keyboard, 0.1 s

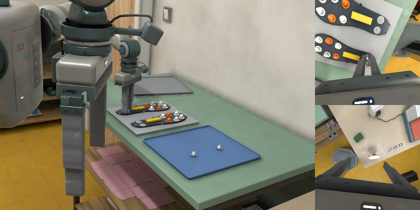R -86 274 470, 0 100 0, -5 0 -100, 128. L -90 562 1404, 0 100 0, -52 0 -85, 17. Base. Camera 595, 2 36 93, 100 -7 0

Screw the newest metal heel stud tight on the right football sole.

L> z10
